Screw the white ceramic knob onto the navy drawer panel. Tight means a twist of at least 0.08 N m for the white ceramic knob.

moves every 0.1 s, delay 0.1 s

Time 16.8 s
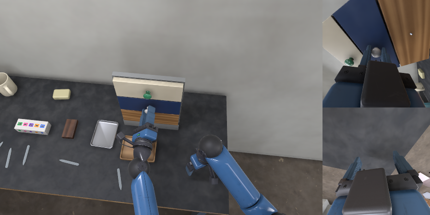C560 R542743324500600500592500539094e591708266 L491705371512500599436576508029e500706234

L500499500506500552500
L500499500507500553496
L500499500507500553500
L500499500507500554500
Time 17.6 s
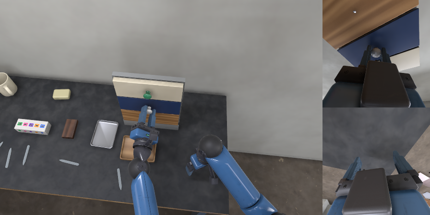C560 R542743324500600500592500539094e591708266 L491705371512500599427432509029e500706234

L500499500507500554500
L500499500507500553500
L500499500507500553500
L500499500507500554500
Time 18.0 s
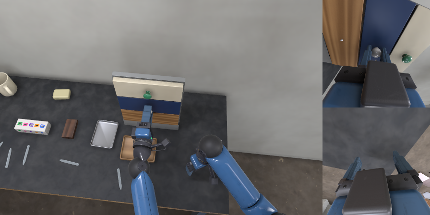C560 R542743324500600500592500539094e591708266 L491705371512500599501400500029e500706235

L500499500507500554500
L500499500507500553500
L500499500507500553500
L500499500507500553500
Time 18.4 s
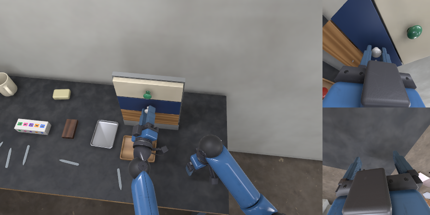C560 R542743324500600500592500539094e591708266 L491705371512500599574433491029e500706235

L500499500507500554500
L500499500507500554500
L500499500506500554500
L500499500506500553500
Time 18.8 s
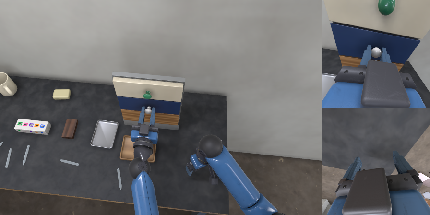C560 R542743324500600500592500539094e591708266 L491705371512500599599510489029e500706234

L500499500506500553500
L500499500506500554500
L500499500507500554500
L500499500507500553500
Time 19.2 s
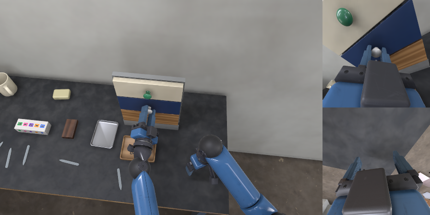C560 R542743324500600500592500539094e591708266 L491705371512500599559581493029e500706234

L500499500506500553500
L500499500506500550500
L500499500504500531500
hold
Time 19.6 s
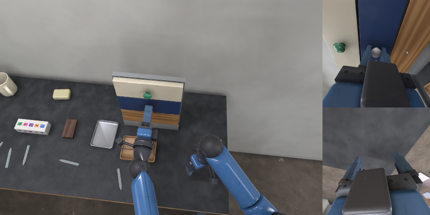C560 R542743324500600500592500539094e591708266 L491705371512500599488599501029e500706235

hold
L500499499500500500500
hold
hold
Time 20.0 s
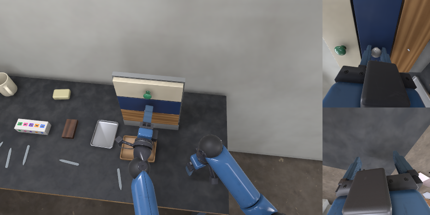C560 R542743325500600500592500539094e591708266 L491705371512500599484599502029e500706235

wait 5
L500499499500500499514
L500499499500500493508
L500499499497500475500
L500499499495500457500
L500499499494500449500
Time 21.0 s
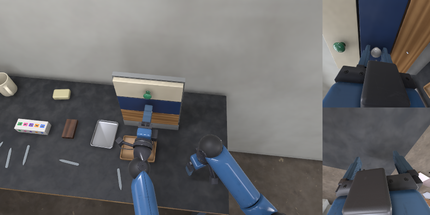C560 R542743325500600500592500539094e591708266 L491705371512500599502600500037e500706234

L501500500494500447500
L500500500494500447500
L500500500494500447500
L500500500493500447500
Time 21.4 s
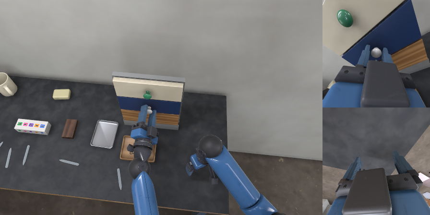C560 R542743324500600500592500539094e591708266 L491705371512500599573568492037e500706234

L501500500493501447500
L500499500494500447500
L500500500494500447500
L500500500494500447500
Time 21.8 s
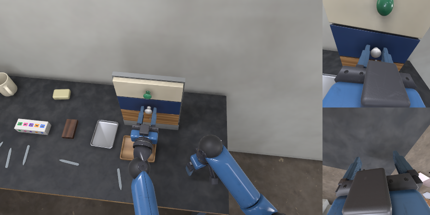C560 R542743324500600500592500539094e591708266 L491705371512500599599492488037e500706234

L500499500494500447500
L500499499494500447500
L500500499494500448500
L500500500494501447500
